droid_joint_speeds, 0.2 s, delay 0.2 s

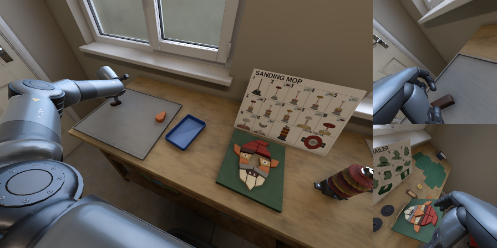R joints 130 88 -123 52 -96 108 -113, 489 -585 1218, -12 21 -97, -13 -97 -19, 96, tips 17 -13 122, 29 106 123, 6 107 125, -18 107 121. L joints 58 74 -89 57 66 -50 87, 599 682 834, 0 -1 -100, -33 -95 1, 20, tips 17 -22 107, 26 -71 109, 6 -44 75, -13 -40 67. Torso joints 626. Base. Head 22 48. Camera 124 30 1379, 62 25 -74, 37 -93 0

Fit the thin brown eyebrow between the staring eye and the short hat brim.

[-0.02, -0.02, 0.00, -0.02, 0.01, 0.00, 0.00, 0.00, 0.000, 0.000, 0.000, 0.000, 0.000, 0.000, 0.000, 0.000, 0.000, 0.000, 0.000, 0.000, 0.00, -0.03, 0.00, -0.04, 0.01, 0.00, -0.02, 0.79, 0.000, 0.000, 0.000, 0.000, 0.000, 0.000, 0.000, 0.000, 0.000, 0.000, 0.000, 0.000, 0.000, 0.000, 0.000, 0.00, 0.00, 0.00]
